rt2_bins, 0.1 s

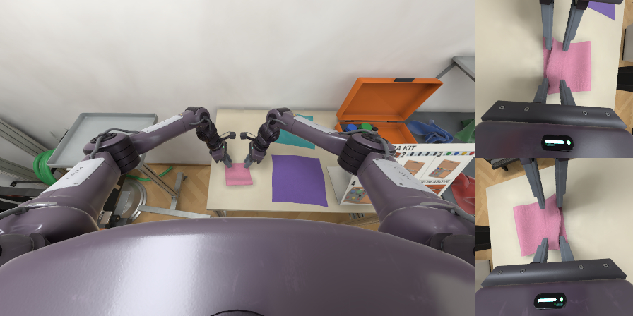R 485 -44 36, -21 41 -89, 97 -1 -24, 22. L 487 40 37, -22 -40 -89, -97 1 24, 22. Base. Head 0 60. Camera 125 0 727, 49 0 -87, 0 -100 0

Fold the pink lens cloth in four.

0 131 128 135 128 115 128 203 131 128 135 127 115 128 203 128 128 128 128 128
